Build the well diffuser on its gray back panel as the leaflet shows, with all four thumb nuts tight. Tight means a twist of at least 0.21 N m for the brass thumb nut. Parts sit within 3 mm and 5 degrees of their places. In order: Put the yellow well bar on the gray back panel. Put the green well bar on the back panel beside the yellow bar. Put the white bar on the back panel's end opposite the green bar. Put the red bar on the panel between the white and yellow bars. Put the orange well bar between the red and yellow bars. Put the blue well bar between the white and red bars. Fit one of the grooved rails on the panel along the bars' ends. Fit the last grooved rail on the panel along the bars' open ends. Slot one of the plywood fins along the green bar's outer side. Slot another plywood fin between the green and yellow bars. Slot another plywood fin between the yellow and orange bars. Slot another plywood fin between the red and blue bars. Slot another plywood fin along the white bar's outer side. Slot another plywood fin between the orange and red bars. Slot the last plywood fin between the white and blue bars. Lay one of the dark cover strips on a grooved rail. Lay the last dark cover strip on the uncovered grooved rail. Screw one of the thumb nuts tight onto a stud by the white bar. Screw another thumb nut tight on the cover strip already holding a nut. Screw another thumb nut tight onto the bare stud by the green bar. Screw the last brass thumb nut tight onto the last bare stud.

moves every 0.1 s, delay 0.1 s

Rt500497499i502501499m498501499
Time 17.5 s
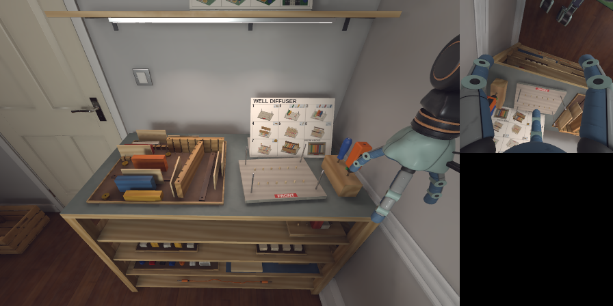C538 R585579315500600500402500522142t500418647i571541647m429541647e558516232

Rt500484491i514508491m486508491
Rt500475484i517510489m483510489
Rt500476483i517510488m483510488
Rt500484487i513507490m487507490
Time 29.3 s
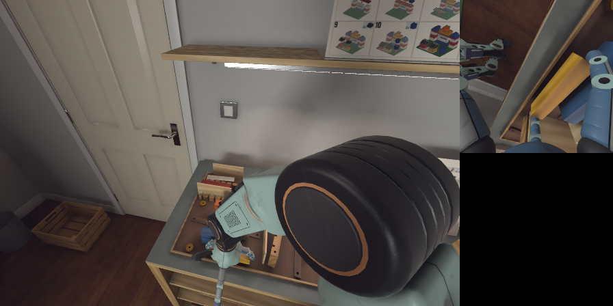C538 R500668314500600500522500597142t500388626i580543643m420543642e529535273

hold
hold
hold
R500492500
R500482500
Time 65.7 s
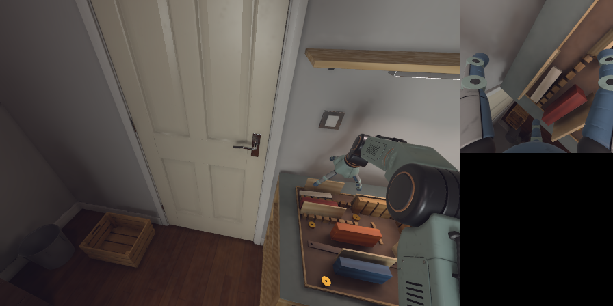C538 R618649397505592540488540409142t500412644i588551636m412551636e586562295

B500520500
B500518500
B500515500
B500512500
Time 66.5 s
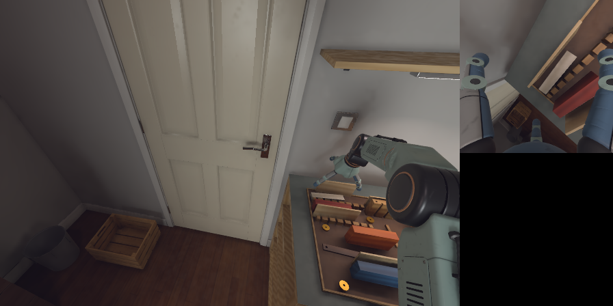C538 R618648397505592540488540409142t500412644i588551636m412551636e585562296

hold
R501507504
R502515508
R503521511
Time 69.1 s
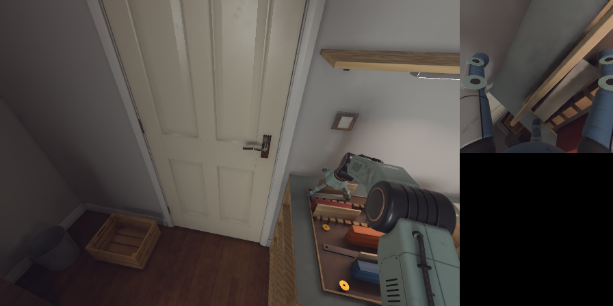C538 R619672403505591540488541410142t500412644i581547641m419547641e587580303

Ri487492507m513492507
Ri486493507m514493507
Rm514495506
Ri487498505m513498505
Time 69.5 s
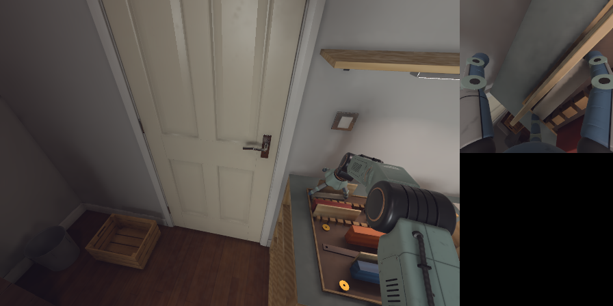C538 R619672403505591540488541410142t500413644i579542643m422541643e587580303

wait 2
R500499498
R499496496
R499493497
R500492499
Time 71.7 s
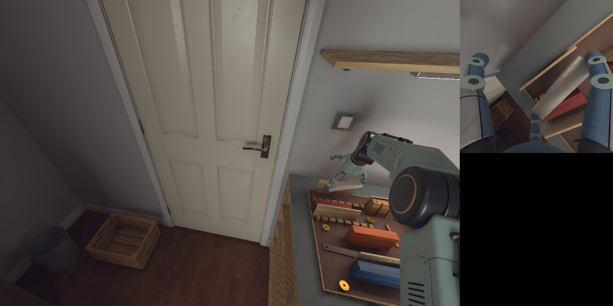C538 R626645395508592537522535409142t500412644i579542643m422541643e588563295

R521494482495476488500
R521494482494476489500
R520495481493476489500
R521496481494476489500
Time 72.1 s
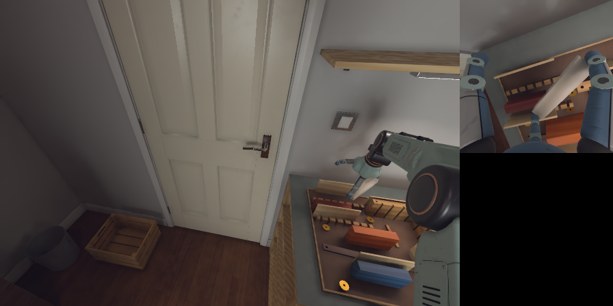C538 R636643386511594533559521422142t500412644i579542643m422541643e591560291

R521497482494476489500
R521497482493476490500
R521497482493475490500
R520497482493475490500
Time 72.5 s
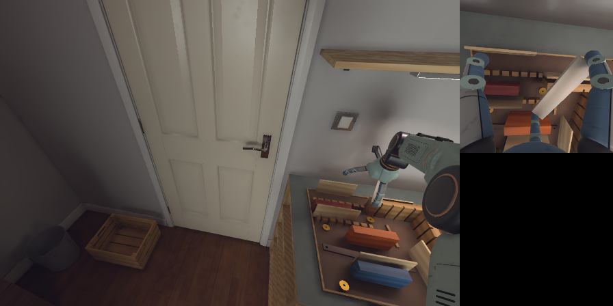C538 R645642378514595529586503449142t500412644i579542643m422541643e594557288

R520497482493476490500
R520497482493476491500
R521498481493476491500
R521498482492476491500
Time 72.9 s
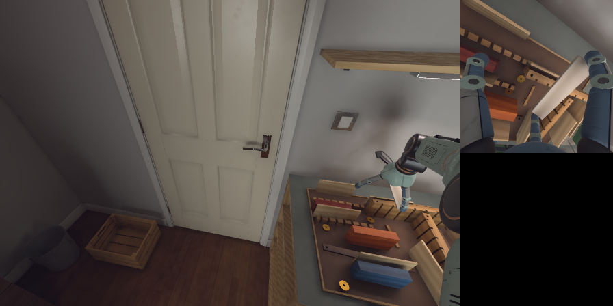C538 R654640370517595525598486485142t500412644i579542643m422541643e597556285

R521497482492475492500
R520497482492475492500
R521498481492476492500
R520498482492476492500
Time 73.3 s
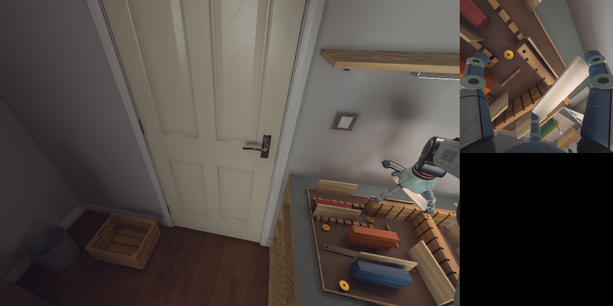C538 R664639362520596521593475525142t500412644i579542643m422541643e600555282

R521497482491475492500
R520497482491475493500
R521497482491476493500
R521497482491476493500
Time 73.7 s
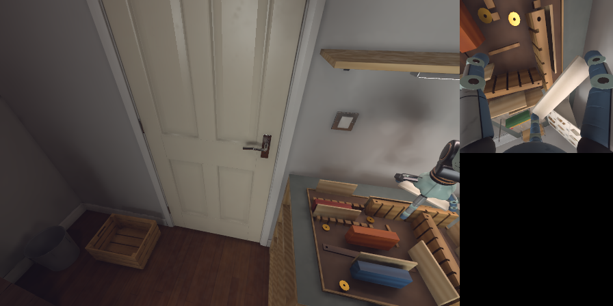C538 R674638353524596517570471565142t500412644i579542643m422541643e603555280

R520498482490475494500
R520498482490475494500
R521497482490475494500
R521497482490476494500
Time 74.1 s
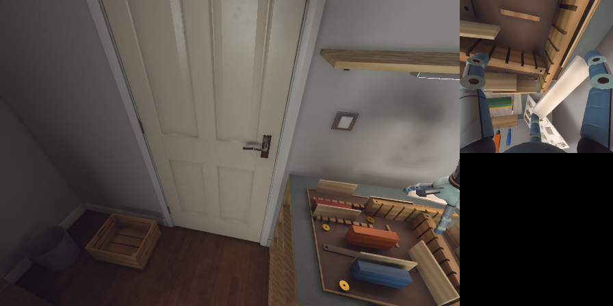C538 R682637345527595513542477588142t500412644i579542643m422541643e607555277

R520498482490476495500
R520498482490476495500
R520498482489476495500
R521497481489475495500
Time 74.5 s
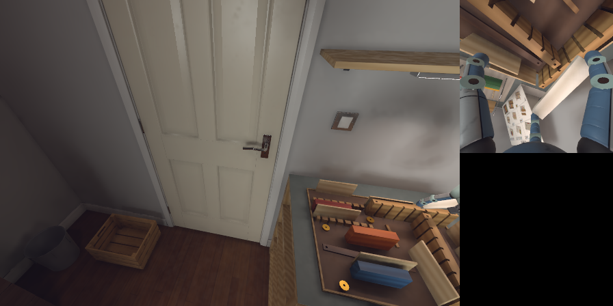C538 R693636336530595508500492600142t500412644i579542643m422541643e610556275

R521497482489475496500
R521497482489476496500
R520498482489476496500
R520498481488476497500
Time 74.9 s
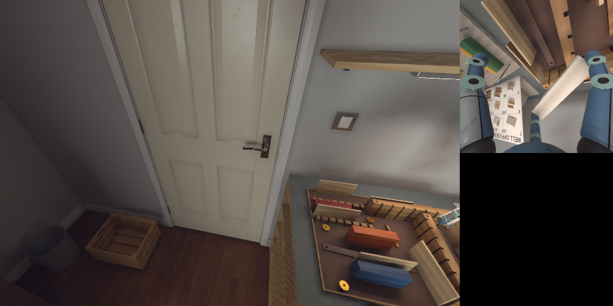C538 R702635328533594504462509592142t500412644i579542643m422541643e614558272

R521498482488476497500
R521498483488476497500
R521498482488475497500
R520499482488476498500
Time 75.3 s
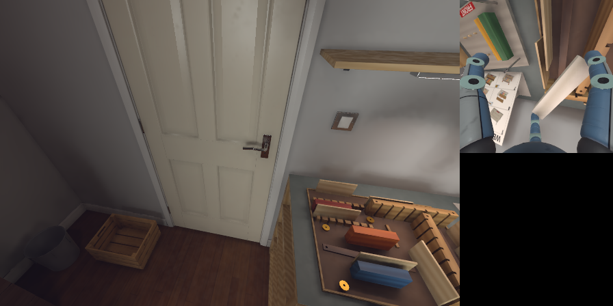C538 R710634321536593501435524572142t500412644i579542643m422541643e619561270

R520499481488476498500
R520499482487476498500
R520500483488478498500
R518501484489480499500
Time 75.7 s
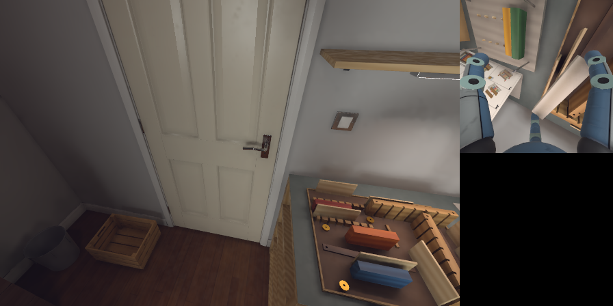C538 R719634313538592497415537539142t500412644i579542643m422541643e623565268

R515503487490483499500
R512504490492486499500
R507506494495491499500
R504505496498495499500
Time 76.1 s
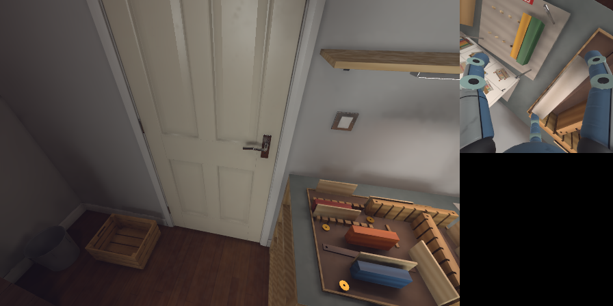C538 R725636308541591494410541514142t500412644i579542643m422541643e626569266

R502503498
hold
R500500500500500500500
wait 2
B500498500
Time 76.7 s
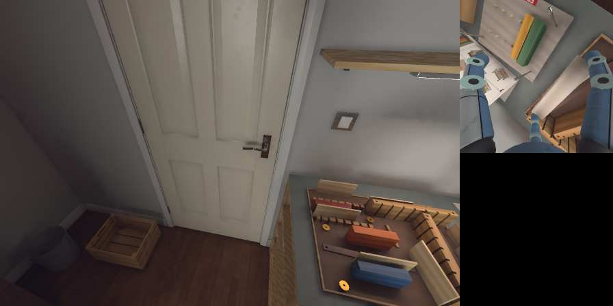C538 R725636308541591495410541513142t500412644i579542643m422541643e626568266

B500495500
B500491500
R501501500 B500487500
B500484500
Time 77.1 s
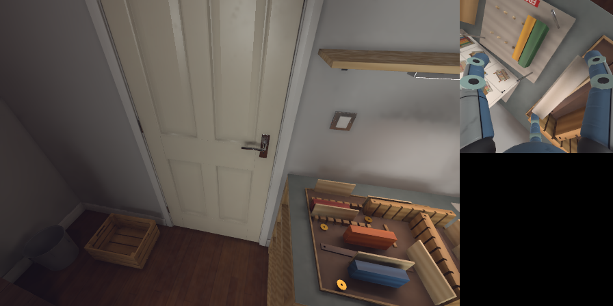C538 R725636308541591495410541513142t500412644i579542643m422541643e626568266

B500481500
B499477501
B499474501
B500472500
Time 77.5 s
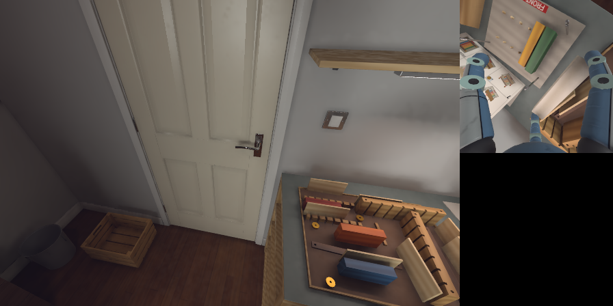C538 R725636308541591495410541513142t500412644i579542643m422541643e626568266

B500470500
B500467501
B499466501
B499464500
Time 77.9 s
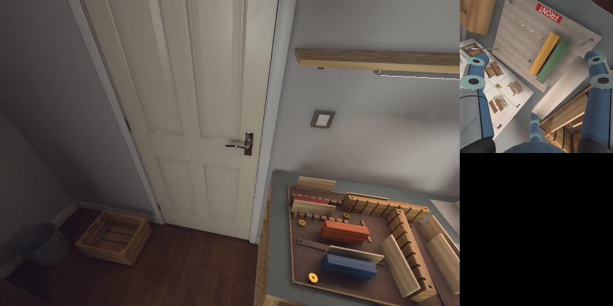C538 R725637308541591495410541513142t500412644i579542643m422541643e626569266

B499463500
B500462501
B500462501
B500462500
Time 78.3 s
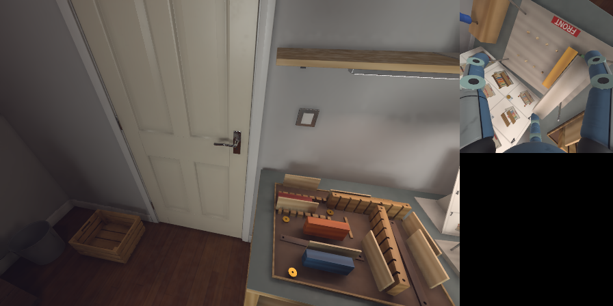C538 R725636308541591495410541513142t500412644i579542643m422541643e626568266

B499463500
B499463501
B500464501
B500466500
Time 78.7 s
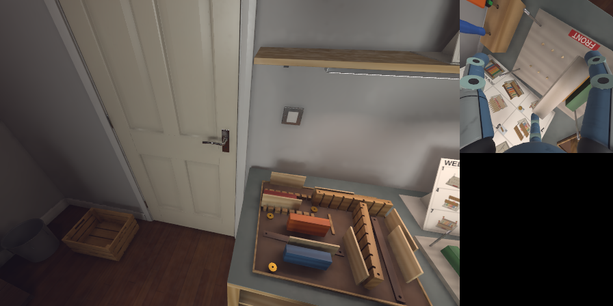C538 R725636308541591495410541513142t500412644i579542643m422541643e626569266

B500468500
B499470500
B499473501
B500475501
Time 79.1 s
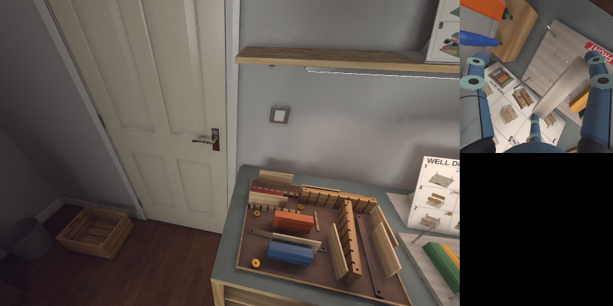C538 R725637308541591495410541513142t500412644i579542643m422541643e625569267

B500477500
B500481500
B500485500
B500488500
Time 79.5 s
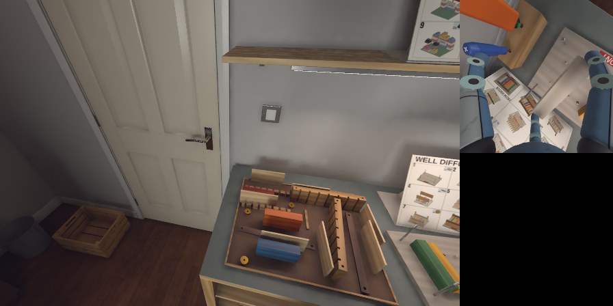C538 R725637308541591495410541513142t500412644i579542643m422541643e625569266

B500491500
B500495500
hold
hold
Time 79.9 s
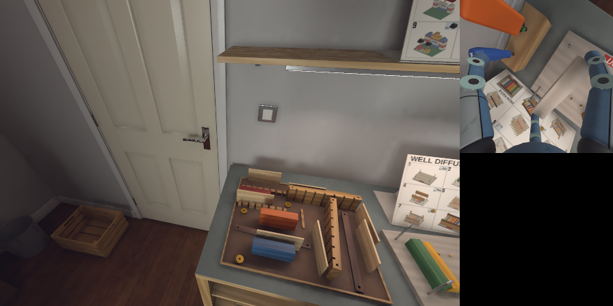C538 R725637308541591495410541513142t500412644i579542643m422541643e626569266

hold
hold
hold
R501506500
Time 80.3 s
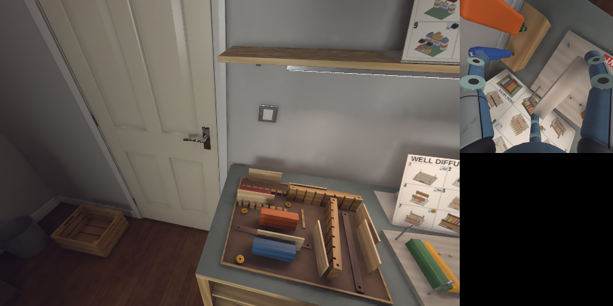C538 R725637308541591495410541513142t500412644i579542643m422541643e626569266

R501514499
R502521499
R503526498
R503529498
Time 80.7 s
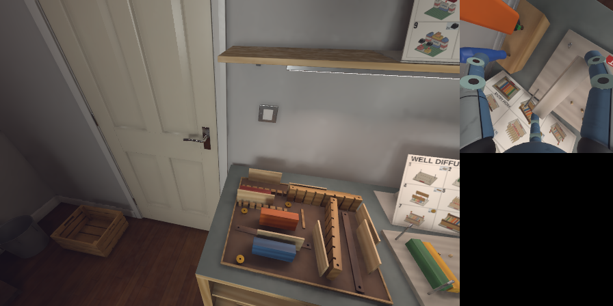C538 R726645307541591495410541513142t500412644i579542643m422541643e627572267

R503530498
R502526498500501500500
R502521499
R501515499
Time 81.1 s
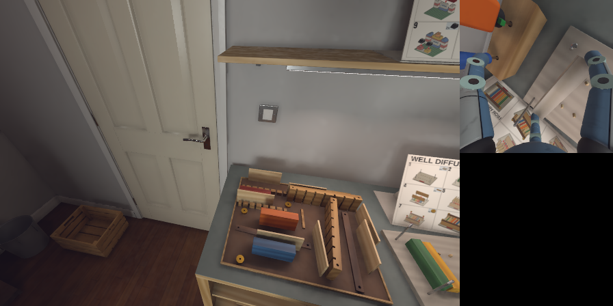C538 R727657306541591494410541514142t500412644i579542643m422541643e629577267

R501509500
R500504500
hold
hold
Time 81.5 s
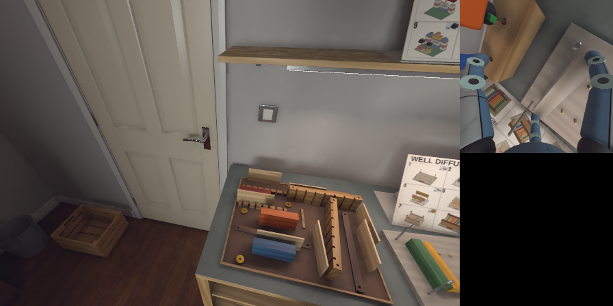C538 R727659306541591494410541514142t500412644i579542643m422541643e630578267

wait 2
R498504503500499501500
R496508507500499503500
R495511508500499503500
R497510507500499502500
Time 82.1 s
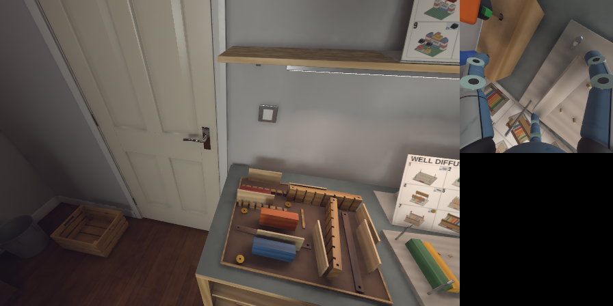C538 R726662309538592495409538513142t500412644i579542643m422541643e630581268

R498510504
R499508502500500501500
R500507500
R500507500
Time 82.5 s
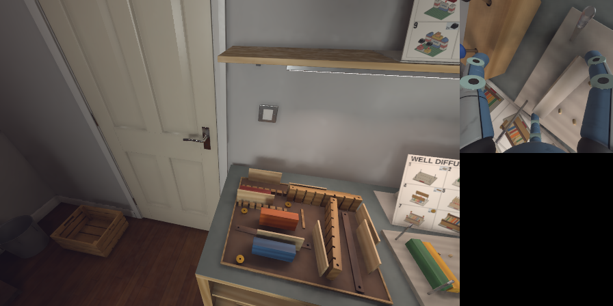C538 R725666310537593494408537513142t500412644i579542643m422541643e631585269

R500506500
R500505500
R500503500
hold
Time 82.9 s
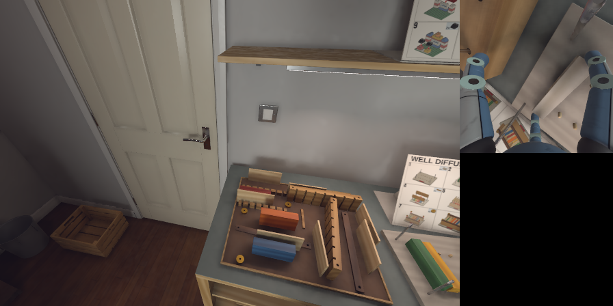C538 R725668310537593495408537513142t500412644i579542643m422541644e631586269

hold
hold
hold
Ri512507492m489507492
Ri512507491m488507491
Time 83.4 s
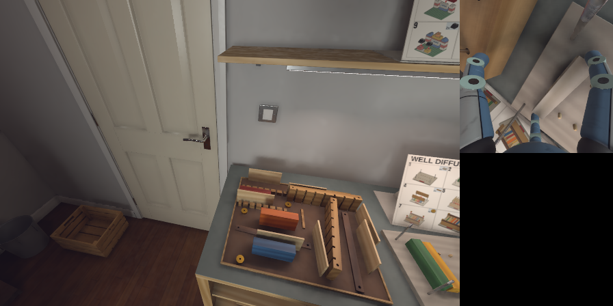C538 R725668310537593495408537513142t500412644i579542643m422541643e631586269

Ri512507491m488507491
Ri508506493m491506493
Ri501503499m498503499
Ri498501501m502501501
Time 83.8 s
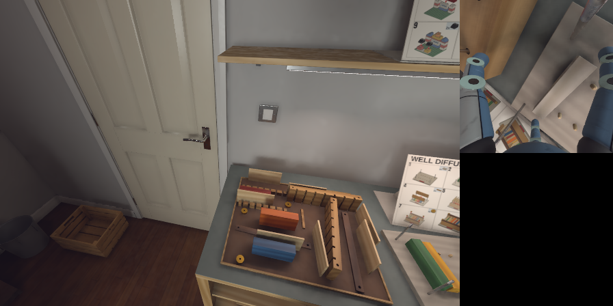C538 R725668310537593495408537513142t500412644i592550634m408550634e631586269

Ri496499503
hold
Ri498500501m501501500
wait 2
R500496500
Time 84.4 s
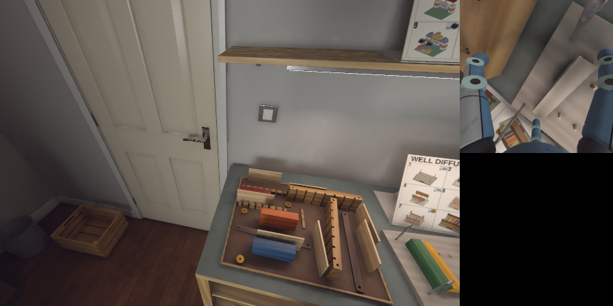C538 R725668310537593495408537513142t500412644i587550636m412551636e631586269

R500492500
R500489500
R500488500
R500487500
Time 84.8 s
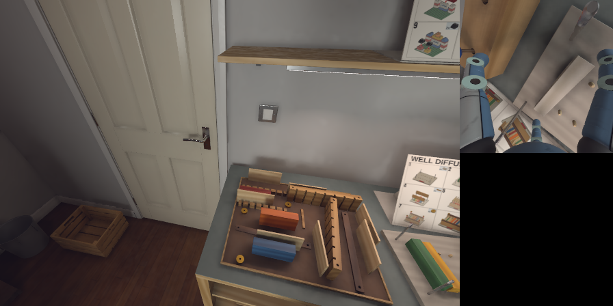C538 R725664310537593495408537513142t500412644i587550636m412551636e631584269

R500487500
R500491500
hold
hold
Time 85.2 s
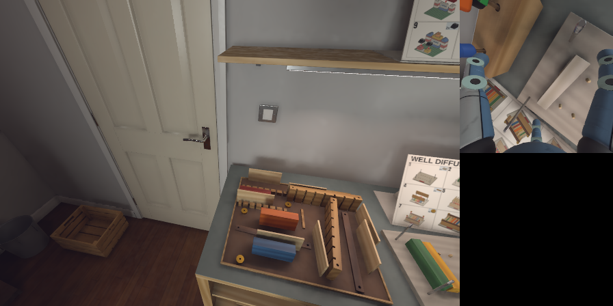C538 R725660310537593495408537513142t500412644i587550636m412551636e630582269

hold
Rt500485491i507504494m493504494
hold
Rt500486490i506504494
Rt500489490
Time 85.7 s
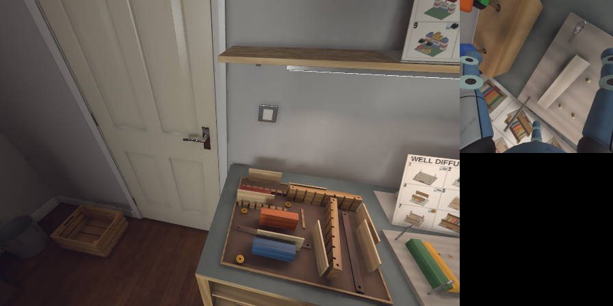C538 R725660310537593495408537513142t500400637i593554632m407554631e630582269

Rt500490491
hold
hold
hold
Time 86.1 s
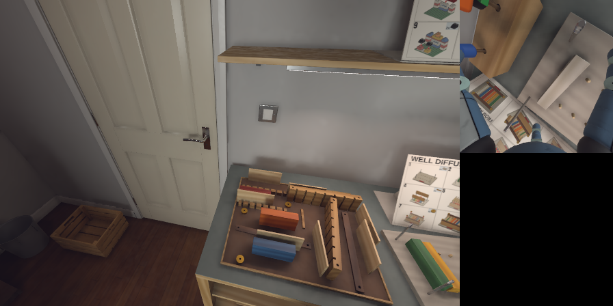C538 R725660310537593495408537513142t500389627i594555630m405555630e630582269

hold
R500492500
R499483500
R496474501500501500500
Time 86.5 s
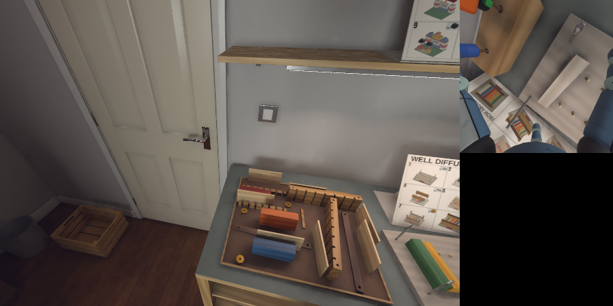C538 R725655310537593494408537513142t500389627i594555630m405555630e630580268

R491468503500502500500
R480467508502504501500
R469470512503507502500
R460476515503509502500
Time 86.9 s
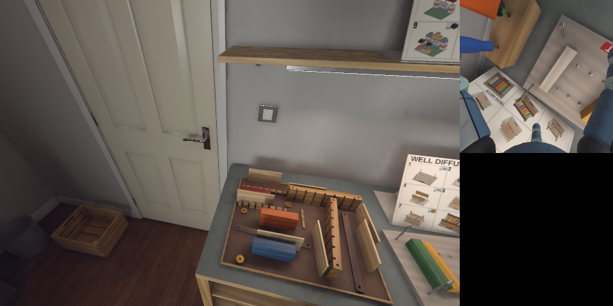C538 R717643313536593495409536520142t500389627i594555630m405555630e623567269

R455486517504510502500
R452494518504511503500
R452499518504511503500
R452502518504511503500
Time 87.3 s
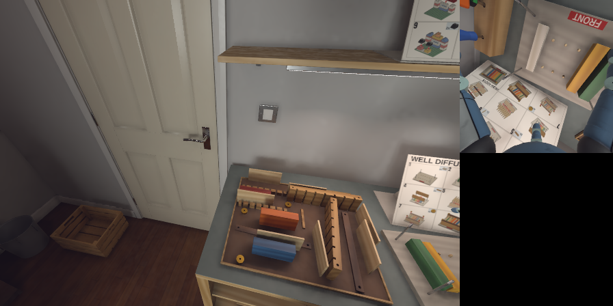C538 R696639321532595495412532536142t500389627i594555629m405555630e611554271

R452504518504511503500
R452505518503511503500
R452505518503511503500
R452504518504512503500
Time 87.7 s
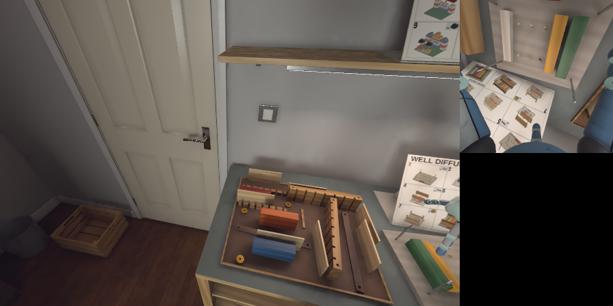C538 R675641328528596495419527553142t500389627i594555629m405555630e601547273

R452504519504512503500
R452504519503511503500
R452504518503511503500
R452504518503511504500
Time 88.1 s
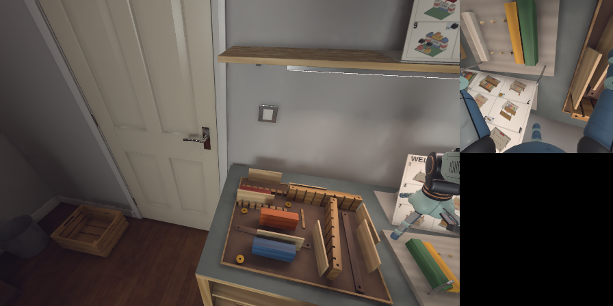C538 R650643337524597496431520569142t500389627i594555629m405555630e592543276

R453505518503511504500
R452505518503511503500
R452504518503511503500
R452504518503511503500
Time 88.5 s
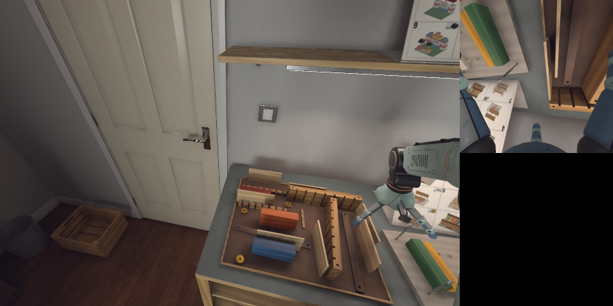C538 R629645345519598497443514581142t500389627i594555629m405555630e583541279

R452504518502511503500
R452504519502512503500
R452505519503512503500
R451505518503511503500
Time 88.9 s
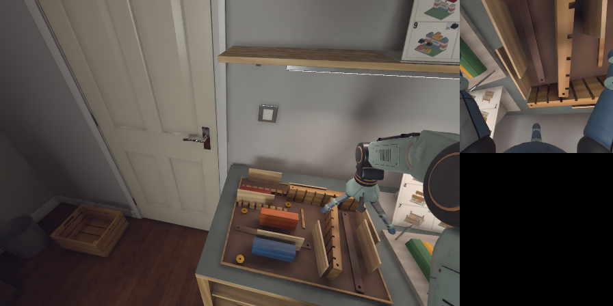C538 R610646353516599497457510590142t500389627i594555629m405555630e575542283

R452504518502511503500
R452504518502511503500
R452505518502511503500
R452504518502512503500
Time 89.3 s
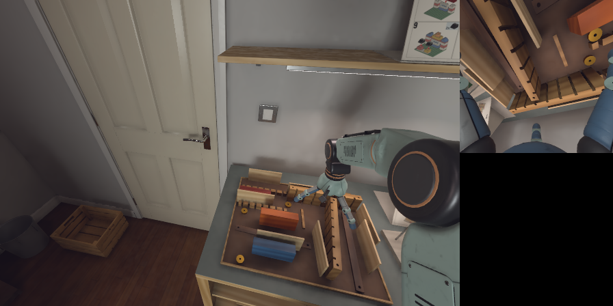C538 R588648360512599497473506596142t500389627i594555629m405555630e567544287

R452504519502512504500
R452505519502511504500
R452505518501511503500
R451504518501512503500
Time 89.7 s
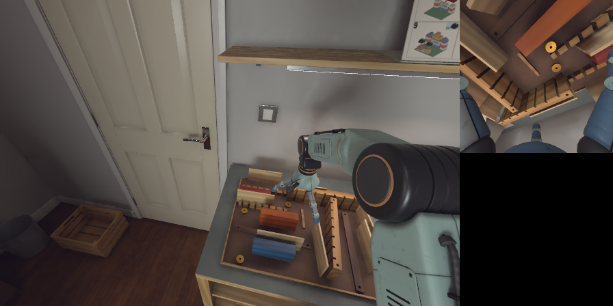C538 R566650369507600497491503600142t500389627i594555629m405555630e559549292

R452504518502512503500
R452505518501511503500
R454506517501511503500
R456507517501511503500
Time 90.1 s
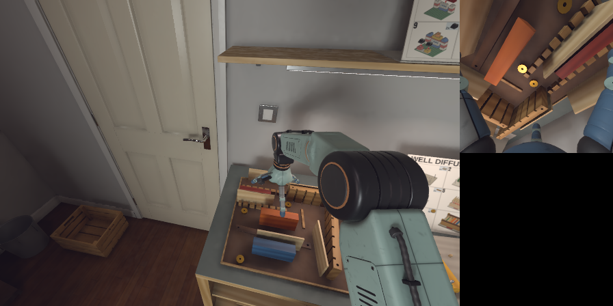C538 R545652376503600498509502600142t500389627i594555629m405555630e550556298

R459507515501510503500
R467508513501508502500
R475509510501506502500
R485509506
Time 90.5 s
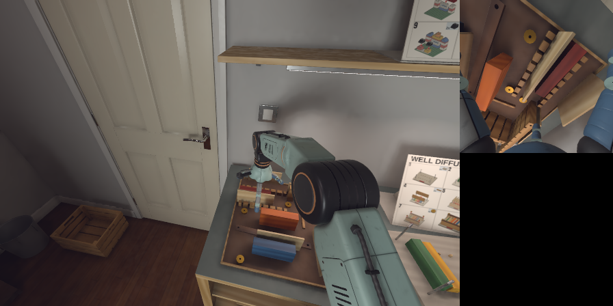C538 R530656382500600498522502598142t500389627i594555629m405555630e544565302

R492508503501501501500
hold
hold
hold
